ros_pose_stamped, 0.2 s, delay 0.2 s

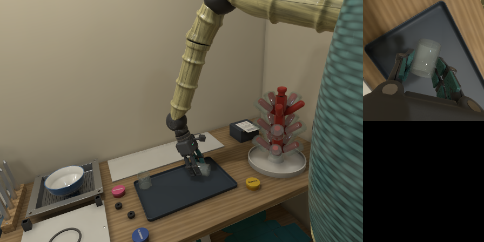R 686 -147 54, -31 -13 -94, -40 92 0, 50. Camera 72 430 673, 70 -58 -42, -67 -74 -9
pose: {position: {x: 0.6856, y: -0.1467, z: 0.0544}, orientation: {x: 0.199, y: -0.965, z: 0.035, w: 0.167}}
gripper: {position: 0.0505}

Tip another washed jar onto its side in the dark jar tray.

pose: {position: {x: 0.6846, y: -0.1467, z: 0.0318}, orientation: {x: 0.198, y: -0.964, z: 0.037, w: 0.171}}
gripper: {position: 0.0410}
